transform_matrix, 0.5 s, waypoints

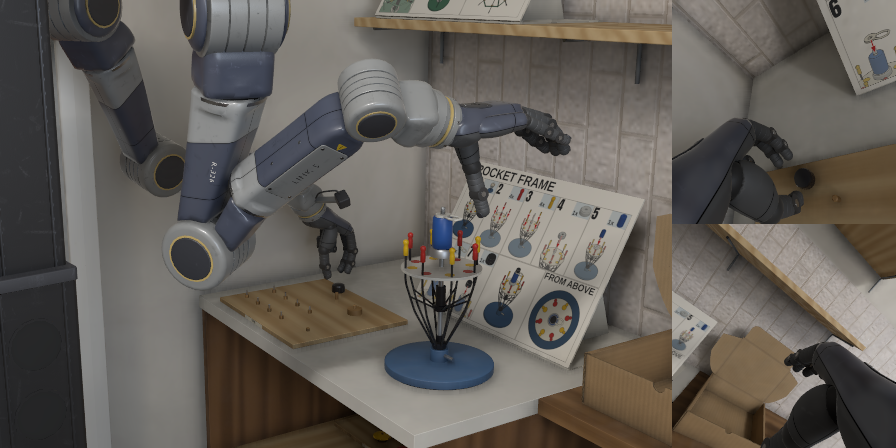R 381 -359 377, 57 -10 -82, 81 -13 57, 96, tips 15 -12 123, 21 106 124, 4 106 125, -13 107 122, -28 104 102. L 636 313 55, 0 0 -100, -98 -21 0, 36, tips 15 -21 124, 24 -73 125, 6 -73 125, -10 -40 66, -21 -39 60. Base. Camera -487 -1110 597, 60 76 -24, 78 -62 0
right matrix: 0.165 0.807 0.567 0.381 0.986 -0.135 -0.095 -0.359 -0.001 0.575 -0.818 0.377; gripper: 0.096; thumb: 0.015 -0.012 0.123; index: 0.021 0.106 0.124; middle: 0.004 0.106 0.125; ring: -0.013 0.107 0.122; little: -0.028 0.104 0.102
left matrix: 0.215 -0.977 -0.004 0.636 -0.977 -0.215 -0.001 0.313 0.000 0.004 -1.000 0.055; gripper: 0.036; thumb: 0.015 -0.021 0.124; index: 0.024 -0.073 0.125; middle: 0.006 -0.073 0.125; ring: -0.010 -0.040 0.066; little: -0.021 -0.039 0.060
base: 0.000 0.000 0.000

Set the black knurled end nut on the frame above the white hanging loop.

right matrix: 0.165 0.807 0.568 0.380 0.986 -0.135 -0.095 -0.359 0.000 0.576 -0.818 0.377
left matrix: 0.215 -0.977 0.000 0.637 -0.977 -0.215 0.001 0.308 -0.001 0.000 -1.000 0.033; thumb: 0.015 -0.022 0.124; middle: 0.006 -0.072 0.125
